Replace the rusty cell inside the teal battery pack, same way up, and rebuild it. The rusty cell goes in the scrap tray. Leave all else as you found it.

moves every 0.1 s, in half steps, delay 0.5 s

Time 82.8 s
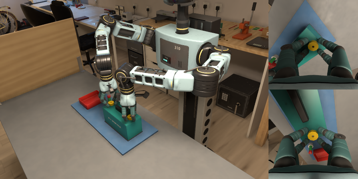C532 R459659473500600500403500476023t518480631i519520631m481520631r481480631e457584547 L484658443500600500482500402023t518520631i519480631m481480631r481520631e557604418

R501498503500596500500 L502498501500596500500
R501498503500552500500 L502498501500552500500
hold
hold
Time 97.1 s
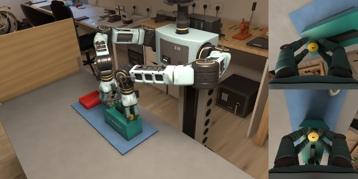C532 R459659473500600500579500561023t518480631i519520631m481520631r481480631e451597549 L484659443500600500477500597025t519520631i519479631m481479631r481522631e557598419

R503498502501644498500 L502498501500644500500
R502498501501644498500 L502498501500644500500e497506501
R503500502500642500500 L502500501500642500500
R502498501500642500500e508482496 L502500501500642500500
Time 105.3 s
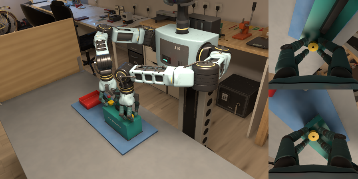C532 R459658473500600500600500493023t519480631i519520631m481520631r481481631e452596549 L484658443500600500548500588023t519519631i519480631m481480631r481520631e557599419

R503500502501642498500 L502498501500644500500
R502498501500642500500e509482494 L502500501500644500500e497506501
R502500501500642500500 L502500501500642500500
R501498503500642500500e509480497 L502500501500642500500
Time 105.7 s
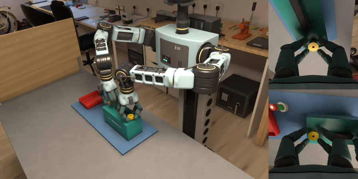C532 R459658472500600500561500421023t519480631i519519631m481520631r481481631e453593548 L484658443500600500597500524023t519519631i519480631m481480631r481520631e557601418

R503498502498642499500 L502498501500642500500
R502498504498642499500e511478495 L502498501500642500500
R502498501500642500500 L502498501500642500500
R501500503500644500500e514478493 L502500501500642500500e497504501
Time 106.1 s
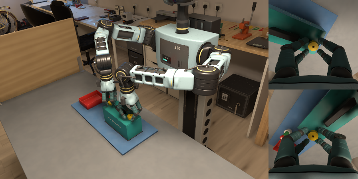C532 R459658472500600500483500402023t519480631i519519631m481520631r481481631e454590548 L484658443500600500582500443023t519519631i519480631m481480631r481520631e557603418

R502500501500644500500 L502500501500642500500
R502498501500642500500e516476491 L502500501499642502500
R502498501500642500500 L502498504499642502500
R502498501500642500500e519474489 L503498502500644500500
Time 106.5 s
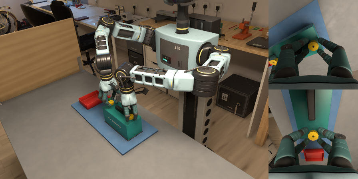C532 R459658473500600500415500447023t519480631i519519631m481520631r481481631e455586548 L484658443500600500514500401023t519519631i519480631m481480631r481520631e557604418

R503500502500642500500 L502498501500644500500e500504500
R501498503500618500500 L502500501500618500500
R501498503500574500500 L502500501500572500500
hold
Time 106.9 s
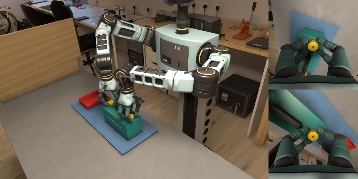C532 R459658472500600500404500527023t519480631i519519631m481520631r481481631e458582547 L484658443500600500436500423023t519519631i519480631m481480631r481520631e556605418

L501498503500508500500
hold
hold
Rt500505500i500496500m500495500r500505500 Lt500495500i500505500m500505500r500495500
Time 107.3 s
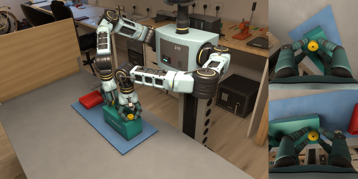C532 R459658472500600500450500587023t519480631i519519631m481520631r481481631e461578545 L484658443500600500400500490023t519519631i519480631m481480631r481520631e556606418

hold
Rt500505500i500496500m500495500r500505500 Li500505500r500495500
Rt500505500i500496500m500495500r500505500 Lt500495500i500505500m500505500r500495500
Rt500505500i500496500m500495500r500505500 Lt500495500i500505500m500505500r500495500
Rt500505500i500496500m500495500r500505500 Lt500495500i500505500m500505500r500495500
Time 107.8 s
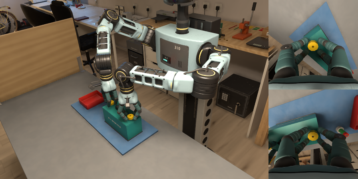C532 R459658473500600500457500590023t519480631i519519631m481520631r481481631e461577545 L484658443501600500400501498023t519519631i519480631m481480631r481520631e556606418

Ri500496500r500503500 Lt500499499i500503499m500502499r500498499
Rt500503499i500497499m500495498r500504498 Lt500495497i500510496m500509496r500491496
Rt500507497i500491496m500488495r500511495 Lt500492496i500515494m500513494r500486494
Rt500510495i500486493m500483492r500516492 Lt500492497i500514494
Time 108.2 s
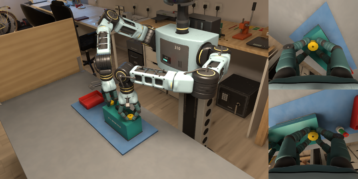C532 R459658473500600500457500590013t519486631i519515631m481514631r481486631e461577545 L484658443500600500400500497012t519514631i519485631m481485631r481515631e556606418

R502498501500492500500t500508496i500489495m500486493r500513494 L502498501500492500500
R502498501500454500500t500507497i500490496m500488495r500512495 L502498501500454500500
R502498501498408499500m500489495e488518504 L502500501500408500500
R502498501497374501500 L501500503500374500500e499494502
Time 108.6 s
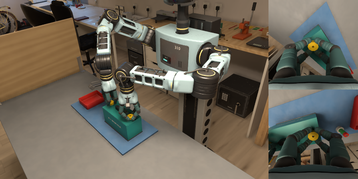C532 R459658472500600500457500590005t519490631i519511631m481512632r481490631e461577545 L484658443500600500400500497005t519510630i519489631m481490630r481511631e556606418

R502500501499360502500t499505498i500491496m500490495r500511495 L501500503500362500500t500494498i500511495m500511495r500490495
R502500501499358502500t499503499i500493497m500492496r500509496 L501500503500358500500t500493497i500512494m500513494r500488494
R502500501500358500500i500494498m500494497r500507497e483530503 L502500501500358500500t499492496i500514493m500514493r500487493e499494502
R501500503500358500500t499502499i500495498r500506497 L502500501500356500500t499491496m500515493r500486493
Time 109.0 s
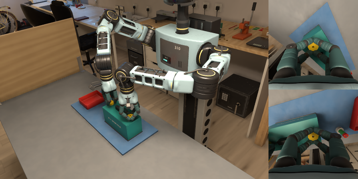C532 R459658472500600500451500587000t519494629i519508629m481506629r481493630e461578545 L484658443501600500400501491000t519507629i519493630m481493629r481506629e556606418

R502500501500358500500m500495498r500506498 L502500501500358500500m500514493
R502500501499356502500t500501499i500496498m500496498r500505498e487524501 L502500501500356500500e496494502
R502500501500356500500t500501500i500497499m500496499 L501500503500358500500t500492497m500513494r500487494
R502500501500358500500 L501500503500356500500
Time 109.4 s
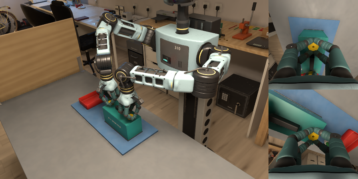C532 R459658472500600500404500529000t519494629i519508629m481506630r481493630e458582547 L484658443500600500434500425000t519507629i519493629m481493629r481506629e557605418

R502500501500358500500t499503499i500495498m500494497r500507497e491522499 L502500501500358500500t500493497i500512494m500512494r500488494e498492503
R502500501499358502500t499502499m500494497 L502500501500358500500m500511495r500489495
R502500501499356502500i500497499m500496498r500505498 L502500501500358500500t499494498i500510496m500510496r500490496
R502500501499356502500t500501500i500498500m500497499r500504499e494518498 L502500501500356500500t499495498i500509496m500509496r500491496e498492503
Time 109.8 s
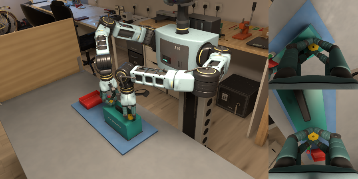C532 R459658472500600500414500448000t519494630i519508629m481507630r481492630e455586548 L484658443500600500512500401000t519506629i519494629m481494629r481506629e557604418

R502498501500358500500m500498499 L502500501500356500500i500508496r500492496
R502498501500358500500 L502498501500356500500i500507497m500508497r500493497
R502498501500358500500t499500500i500499499r500503499e497516498 L502498501500358500500t499496498i500506497m500506497r500494497e496490502
R502498501501356503500i500499500m500499500r500502499 L502498501502358501500t499497499m500506498r500494498
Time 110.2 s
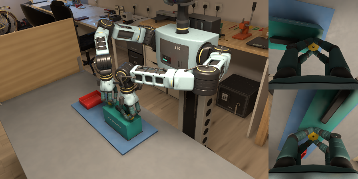C532 R459658472500600500481500402000t519494630i519508630m481506630r481492630e454589548 L484658443500600500582500442000t519506629i519494629m481494629r481506629e557602418

R502496501499356502500t499499500m500499500 L502498501500358500500i500506498m500505498r500495498
R502496501499356502500i500500501m500499500r500501499e497514498 L502496501500356500500i500505498e498488503
R501496503499358502500t500499500i500501500m500499500 L501496503500356500500t500497499
R501498503499358502500 L501496503500356500500t500498499i500505498m500504498r500496498
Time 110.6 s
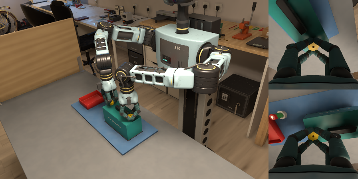C532 R459658472500600500560499420000t519494630i519509630m481507630r481492631e453593549 L484658443500600500597500523000t519507630i519493630m481493630r481506629e557601419

R502496501499366502500r500501500e499510497 L502496501500366500500i500504499m500504499r500496499e498488503
R502494501500404500500 L502494501500404500500t499499500i500503499m500503499r500497499
R502492501500448500500t499501500i500498499m500498499r500502499 L501492503
Rm500497499r500503499 Li500503499m500502499r500498499
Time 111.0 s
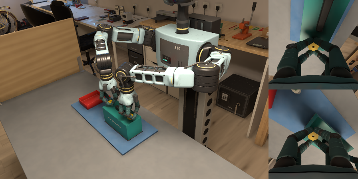C532 R459658472500600500600500492000t519493630i519508630m481508631r481492630e452595549 L484658443501600500549500587000t519507630i519493630m481493630r481507630e557600419

L502496501t500499500i500502499
Rm500498499r500502499 Lm500501500r500499500
Ri500499500m500499499 Lt499500500i500501500
Rt499500500r500501499 Lr500499500
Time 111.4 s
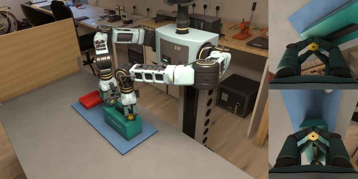C532 R459657472500600500577500563001t519492630i519509630m481508631r481492631e451597549 L484657443500600501474500596000t519507630i519493630m481493630r481507630e557597419

Ri500500501r500501500 Lt499501500m500501500r500499500
Rt500499500m500499500 Li500501500m500500499r500500499
Lm500500499r500501500
Ri500501500r500501500 Li500500499m500499500
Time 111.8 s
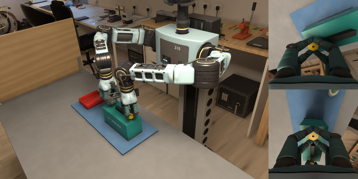C532 R459656472501600500572500569000t519493630i519509630m481507631r481492630e451597549 L484656443500600501467500594000t519507630i519492631m481493630r481507630e557597419

Rm500499500r500500499
R502490501m500500499r500500499 L503490502
R502476501m500500499 L503476502t500499500i500501500m500502500r500498500
R509470508500520500500t499501500i500499500m500499500r500502500 L506470506500518500500t500498499i500503499m500504499r500496499
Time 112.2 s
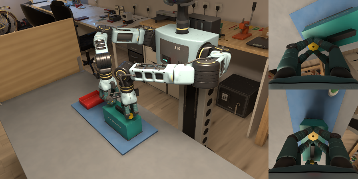C532 R459656472501600500572500569000t519492631i519509631m481508630r481492630e451597549 L484656443500600501467500594000t519508631i519492631m481492631r481508631e557597419

R521478522500554500500t499502499i500497498m500496499r500504499 L514476512500554500500i500504499
R534490532500590500500t500503499i500496498m500495499r500505499e498482525 L522488517500590500500i500503499m500503499r500497499
R541496540500614500500e498478528 L530496520500614500500t499500500i500502499m500502499r500498499
R545498545500624500500m500496498e500476529 L531500521500624500500m500501499r500499499
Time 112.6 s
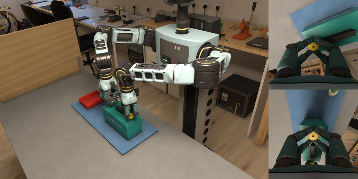C532 R459656472501600500572500569001t519492630i519509631m481508631r481492630e451597549 L484656443500600501467500594000t519508630i519492630m481492630r481508630e557597419

R546498546501628498500r500503498e500478529 L531500521500628500500i500501500m500501500
R546500546501628498500t499501500i500498500m500498499r500502499e501480527 L530500523500628500500r500499500
R546500546501630498500t499500500i500499500m500499499e502478526 L530498523500628500500
R542520541501618498500m500499500r500501500e501488520 L530498523500630500500
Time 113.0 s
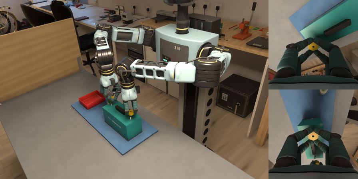C532 R461653475500600499587500549000t519492630i519509630m481507630r481493630e451594551 L486652444500600500491500600000t519508630i519492630m481493630r481508631e558596419

R534552535502596497500i500500499m500499500e498502511 L531498521500630500500
R523586523501564498500i500500499m500499500 L530500523500630500500m500500499
R511608512501534498500t499500500i500501500 L530500523501630498500i500500499e512508493
R505612503r500500499 L530500523501630498500r500499500e512508493
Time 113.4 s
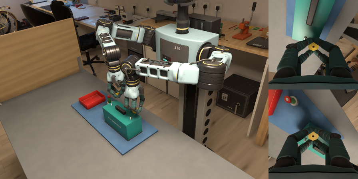C532 R469652482499600499598500478000t519493630i519509630m481507630r481492630e451590557 L491652447500600500560500580000t519508630i519492631m481492631r481508630e561597417

R503602502i500499500r500501499 L531500521501630498500e511506495
R503582502 L530518520500616500500i500501500m500501500e509516494
R503560502t500501500i500498500m500498499r500502500 L525552517500594500500i500502500m500502500r500499499e507528493
R502540501i500498499r500503499 L517586514500564500500r500498499
